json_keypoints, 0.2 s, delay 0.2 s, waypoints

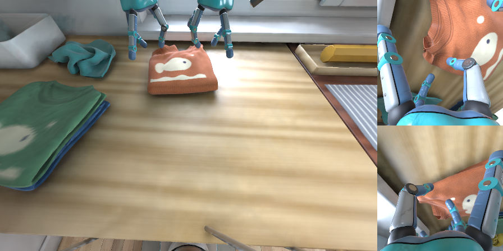R 548 -48 57, -6 13 -99, -48 86 14, 38, tips 0 -26 123, 96 0 109, 0 25 123, -96 0 108. L 547 102 56, -5 -13 -99, -29 -95 14, 38, tips 0 26 123, 96 0 109, 0 -26 123, -96 0 109. Base. Head 0 56. Camera 148 0 239, 56 0 -83, 0 -100 0
{"right": {"points": [555.5, -63.6, 176.0, 561.6, -73.2, 53.1, 533.9, -23.5, 61.3], "thumb": [0.0, -25.6, 123.3], "index": [96.1, 0.0, 108.6], "middle": [0.0, 25.3, 122.8], "ring": [-96.3, 0.0, 108.3]}, "left": {"points": [552.4, 117.1, 175.2, 538.1, 74.3, 60.2, 554.9, 129.0, 52.3], "thumb": [0.0, 25.6, 123.4], "index": [95.7, 0.0, 109.0], "middle": [0.0, -25.6, 123.5], "ring": [-96.1, 0.0, 108.7]}, "base": [0.0, 0.0, 0.000], "head": [0.002, 0.979]}

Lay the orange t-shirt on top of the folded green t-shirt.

{"right": {"points": [555.4, -61.7, 162.0, 562.5, -72.7, 38.9, 533.0, -19.9, 47.6], "thumb": [0.0, -27.8, 123.3], "index": [96.5, 0.0, 108.8], "middle": [0.0, 27.5, 122.8], "ring": [-95.7, 0.0, 108.7]}, "left": {"points": [552.0, 116.7, 160.2, 538.0, 73.6, 45.2, 555.0, 129.8, 37.4], "thumb": [0.0, 26.6, 123.5], "index": [96.2, 0.0, 109.0], "middle": [0.0, -26.6, 123.5], "ring": [-95.5, 0.0, 109.7]}, "base": [0.1, 0.0, 0.000], "head": [0.002, 0.969]}
